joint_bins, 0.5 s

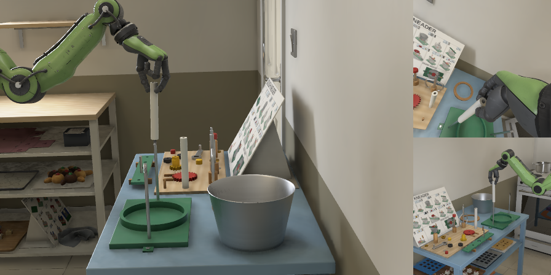R joints 46 15 88 -99 17, 653 -296 326, 0 0 -100, 91 -42 0, 11, tips 15 31 124, 24 58 125, 6 56 125, -10 43 56. Torso joints 806. Base. Camera 544 -1850 571, 15 96 -24, 99 -16 -3

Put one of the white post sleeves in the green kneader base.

113 129 129 142 132 0 128 128 128 128 128 128 128 128 128 128 128 128 128 128 128 128
